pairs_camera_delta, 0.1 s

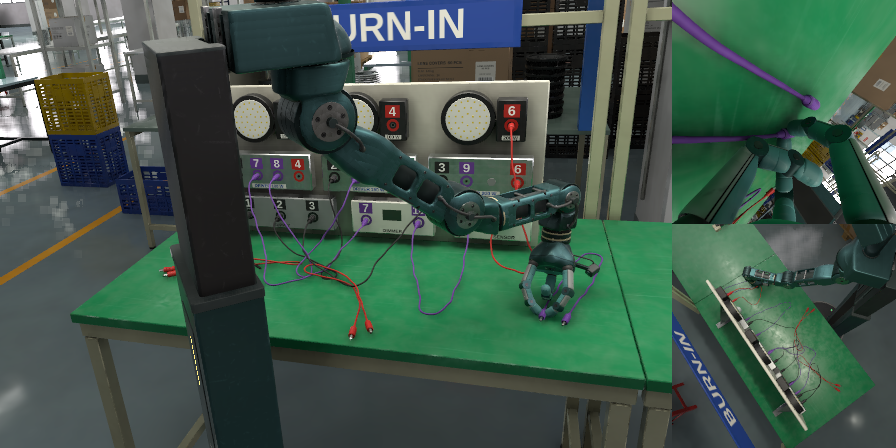R 428 180 1230, -27 91 -30, -37 -39 -85, 21, tips 0 30 106, 12 7 149, -11 6 148. Base. Camera 676, -7 -92 -39

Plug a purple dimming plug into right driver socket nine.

position x=+0 y=+1 z=+1 rotation rx=+0.0 ry=+0.0 rz=+0.1 grip=-3 thumb thumb_x=+0 thumb_y=+0 thumb_z=+0 index index_x=-21 index_y=-12 index_z=-16 middle middle_x=+20 middle_y=-12 middle_z=-16 | base forward=+0 left=+0 turn_left=+0.0
